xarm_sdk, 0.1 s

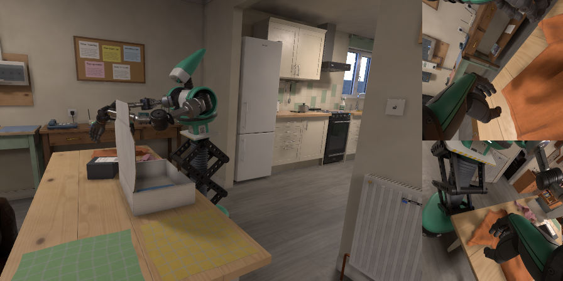R 438 -153 891, 0 0 -100, -56 83 0, 33, tips 15 23 124, 21 71 125, 4 71 125, -12 71 122, -28 73 109. L 640 -58 883, 33 1 -94, 0 100 1, 34, tips 15 -23 124, 21 -71 126, 4 -72 125, -13 -72 121, -28 -74 109. Base. Camera 679 1510 1205, -46 -86 -21, -88 46 3
right.set_servo_cartesian([438.2, -152.7, 890.7, 180.0, -0.1, -145.9])
right.set_gripper_position(296)
right.move_thumb(15.1, 22.5, 124.5)
right.move_index(21.1, 71.0, 125.3)
right.move_middle(3.9, 70.9, 125.3)
right.move_ring(-12.5, 71.3, 121.6)
right.move_little(-27.7, 73.4, 109.0)
left.set_servo_cartesian([639.9, -58.0, 882.7, 179.5, 19.2, 179.6])
left.set_gripper_position(297)
left.move_thumb(15.2, -22.7, 124.4)
left.move_index(20.9, -70.8, 125.6)
left.move_middle(3.7, -71.6, 125.4)
left.move_ring(-12.5, -71.6, 121.3)
left.move_little(-27.5, -73.6, 109.2)
base.move(0.0, 0.0, 0.0)

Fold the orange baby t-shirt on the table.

right.set_servo_cartesian([435.1, -150.0, 890.3, 179.7, -0.5, -145.4])
right.set_gripper_position(297)
right.move_thumb(15.0, 22.6, 124.5)
right.move_middle(4.0, 71.4, 125.5)
right.move_ring(-13.2, 70.6, 122.1)
left.set_servo_cartesian([643.6, -63.0, 882.3, 179.8, 19.8, 179.7])
left.set_gripper_position(300)
left.move_thumb(15.4, -22.7, 124.4)
left.move_little(-27.0, -73.7, 109.2)
base.move(-0.2, 0.0, 0.0)
